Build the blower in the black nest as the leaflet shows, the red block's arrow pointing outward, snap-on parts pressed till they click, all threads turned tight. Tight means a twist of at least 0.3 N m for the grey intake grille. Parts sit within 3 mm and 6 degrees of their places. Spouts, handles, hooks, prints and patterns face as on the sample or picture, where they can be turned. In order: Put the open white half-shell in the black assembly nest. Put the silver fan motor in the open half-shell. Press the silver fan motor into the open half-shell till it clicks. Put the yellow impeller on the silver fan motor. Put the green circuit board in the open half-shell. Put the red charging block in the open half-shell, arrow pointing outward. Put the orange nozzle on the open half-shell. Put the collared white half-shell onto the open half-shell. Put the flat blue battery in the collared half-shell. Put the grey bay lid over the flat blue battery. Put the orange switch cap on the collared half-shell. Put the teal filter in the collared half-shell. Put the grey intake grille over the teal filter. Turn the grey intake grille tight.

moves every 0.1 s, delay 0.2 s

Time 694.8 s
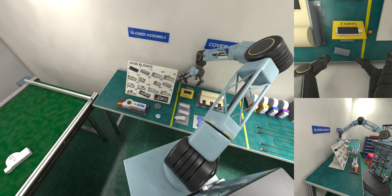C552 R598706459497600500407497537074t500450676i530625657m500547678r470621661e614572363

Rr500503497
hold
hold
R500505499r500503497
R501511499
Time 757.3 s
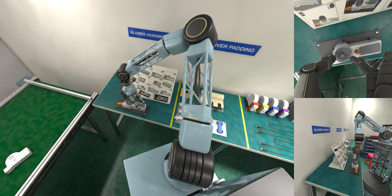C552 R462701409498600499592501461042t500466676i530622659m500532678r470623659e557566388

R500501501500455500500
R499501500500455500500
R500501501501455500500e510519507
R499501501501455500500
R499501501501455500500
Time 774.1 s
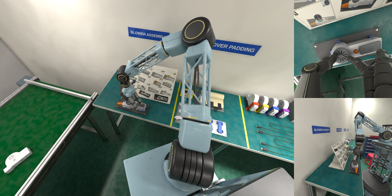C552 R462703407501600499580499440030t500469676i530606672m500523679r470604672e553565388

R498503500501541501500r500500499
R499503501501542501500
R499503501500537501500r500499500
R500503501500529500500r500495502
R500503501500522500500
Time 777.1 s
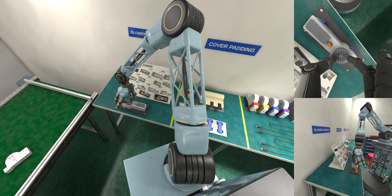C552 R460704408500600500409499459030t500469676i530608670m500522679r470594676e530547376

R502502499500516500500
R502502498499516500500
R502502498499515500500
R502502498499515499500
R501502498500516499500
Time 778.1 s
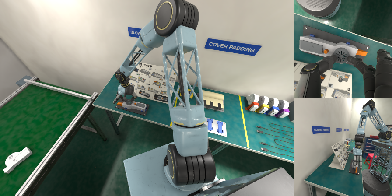C552 R460704409499600500400499509030t500470676i530608670m500523679r470594676e523543372

R501502498499511500500
R501503498500507500500
hold
hold
hold
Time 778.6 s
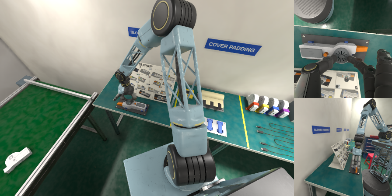C552 R461704409499600501403499525030t500470676i530608670m500523679r470594676e521542371

R501497497t500518494m500471488r500501499
R501493497499499500500t500512496i500505496m500480492r500509495
R501492498499492500500t500503499i500512491m500497497r500517491
R501493499499482500500t500497500i500510492m500508499r500523486
R500497499500470499500t500496500i500510492m500509499r500519487
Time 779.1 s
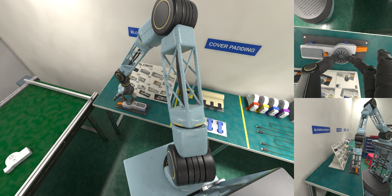C552 R461702408499600500402499521030t500470676i530612667m500523679r470603672e522541370

R500499499500460499500i500508493m500509500r500514489
R500501499500456499500m500504500e522513514
R501501499500455500500
R501501499500455500500
R500501499500455500500
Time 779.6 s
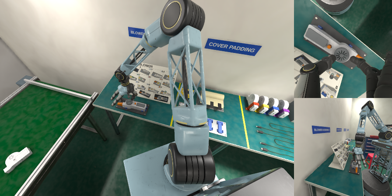C552 R461701407500600500410500455043t500466676i530624657m500532678r470624658e532546375

R501501499500455499500
R502501500500455499500
R502501499500455500500
R501501499500457500500
R501502500500464500500
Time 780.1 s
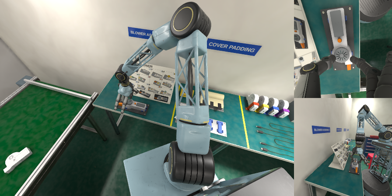C552 R462701407500600500478500402043t500466676i530625657m500532678r470624657e542552381

R501501500500474500500
R500501500500486500500
hold
hold
hold
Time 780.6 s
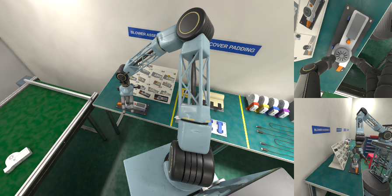C552 R462702407500600500510500401043t500466676i530625657m500532678r470624657e546556383

R501500500
hold
hold
R500501500
R499502500
R499503500
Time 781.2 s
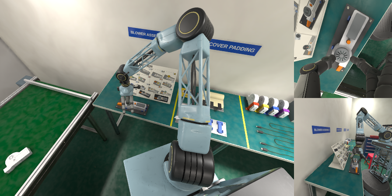C552 R462702407500600500510500400043t500466676i530625657m500532678r470624657e546556383

R500503500
R500504499
R500504499
R500505500
R500504500
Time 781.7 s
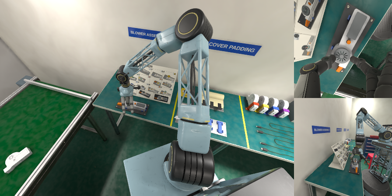C552 R461704407500600500510500400043t500466676i530625657m500532678r470624657e545557384

R500500500
hold
hold
hold
hold
hold
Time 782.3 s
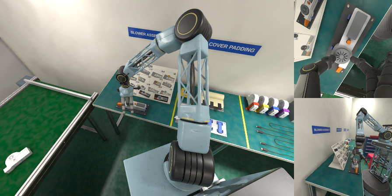C552 R461704407500600500510500400043t500466676i530625657m500532678r470624657e545557384

Rt500501500
R500500500t500505500m500496500
Rm500495500
Rt500506500m500495500
Rt500506500m500495500
R500500499t500506499m500495500
Rt500506499m500495500
Rt500503500m500495500
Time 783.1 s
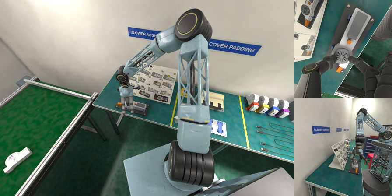C552 R461704407500600500510500400030t500471676i530625657m500525678r470624657e545557384

Rt500505498i500499501m500494498r500500501
Rt500512496i500494505m500485494r500494505
Rt500518494i500493506m500476490r500493506
Rt500518494i500492506m500475490r500490508
Ri500492506r500494505
Ri500492506r500496503
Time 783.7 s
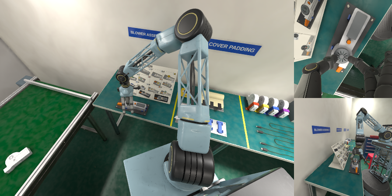C552 R461704407500600500510500400030t500471676i530618662m500525678r470614666e545557384

Ri500492505r500498501
Ri500492505r500498501
Ri500492505r500498501
Ri500492505r500495503
Ri500492505r500495503
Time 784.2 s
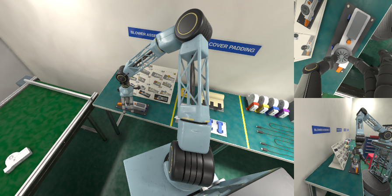C552 R461704407500600500510500400030t500471676i530606671m500525678r470608670e545557384

hold
R500501500500503500500r500496502
R500501500500508500500
R500502500499512500500
R500502500499514500500i500500499r500497501
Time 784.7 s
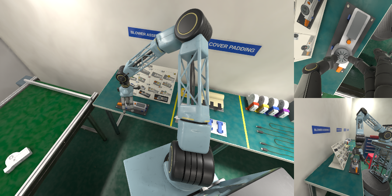C552 R461704407500600500505500400030t500471676i530598675m500525678r470602673e544557384

R500502500500515500500
R500502499500516500500i500499500r500497501
R500502500500516500500i500497501r500496502
R500502500500516500500
R500502500500516500500
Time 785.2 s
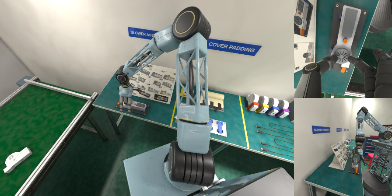C552 R461704407500600500479500402030t500471676i530597675m500525678r470598675e541554382

R500502500499516500500
R500502499499516500500
R500502499500516500500
R500502499500516500500
R500502499500516500500
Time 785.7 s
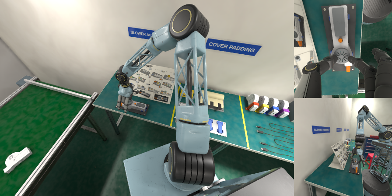C552 R461704407500600500456500410030t500471676i530595676m500525678r470595676e538552380

R500502499499516500500
R500502499499516500500
R500502499499517501500
R500502499500517501500
R500502499500514500500
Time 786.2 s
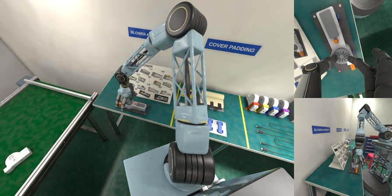C552 R461704408500600500432500427030t500471676i530595676m500525678r470595676e534550379

R500502499499510500500
R500500500500499500500
hold
hold
hold
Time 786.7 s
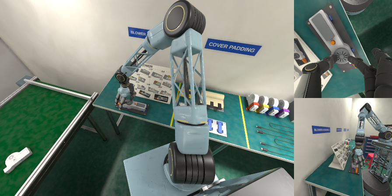C552 R460704408500600500426500432031t500471676i530595676m500525678r470595676e533549378

hold
hold
Rt500509496i500508496m500487494r500507496
Rt500491499i500517491m500508499r500517491
Rt500478500i500525485m500524500r500527482
Rt500475500i500517489m500528501
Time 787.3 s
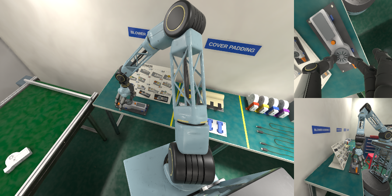C552 R461704408500600500426500433035t500468675i530606670m500527677r470607670e533549378

Rt500479500i500514489m500520501
Rt500491500m500508500r500506495
Rt500498500m500501500
R500499500
R500496500
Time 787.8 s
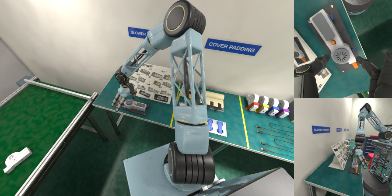C552 R461704408500600500426500433081t500447676i530625657m500551678r470625657e533549378

R500490500
R500480499
R500471498
R498466493
R497465488
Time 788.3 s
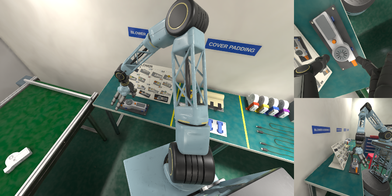C552 R461695407500600500426500433080t500447676i530625657m500551678r470625657e535544374

R494466482
R493468478
R492472473
R491475471
R491479470
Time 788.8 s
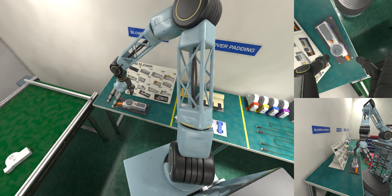C552 R457679396500600501426500433080t500447676i530625657m500551678r470625657e537533363

R492482474
R494487480
R497492488
R499497494
hold
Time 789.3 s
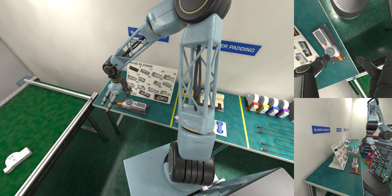C552 R455672386500600501426500433080t500447676i530625657m500551678r470625657e536526354

hold
hold
hold
hold
hold
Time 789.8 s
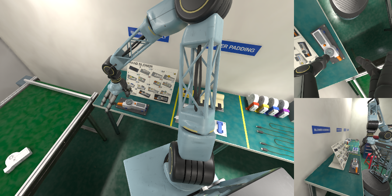C552 R455672386500600500426500433080t500447676i530625657m500551678r470625657e536526354

hold
hold
hold
hold
hold
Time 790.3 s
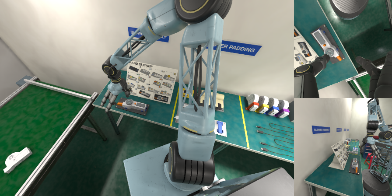C552 R455672386500600500426500433080t500447676i530625657m500551678r470625657e536526354

done
